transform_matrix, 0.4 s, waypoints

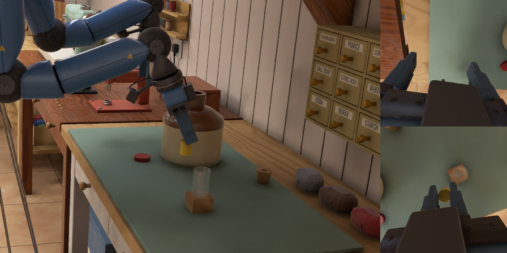R 489 -254 170, 42 -7 -91, -17 -98 0, 23. L 518 304 185, 0 0 -100, 0 -100 0, 94. Base. Camera 61 -1561 586, 30 91 -28, 95 -29 8
right matrix: 0.893 -0.175 0.416 0.489 -0.160 -0.985 -0.071 -0.254 0.422 -0.003 -0.907 0.170; gripper: 0.023
left matrix: 1.000 0.000 0.000 0.518 0.000 -1.000 0.000 0.304 0.000 0.000 -1.000 0.185; gripper: 0.094
base: 0.000 0.000 0.000

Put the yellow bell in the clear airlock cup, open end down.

right matrix: 0.892 -0.177 0.417 0.516 -0.160 -0.984 -0.076 -0.299 0.423 0.001 -0.906 0.167; gripper: 0.017
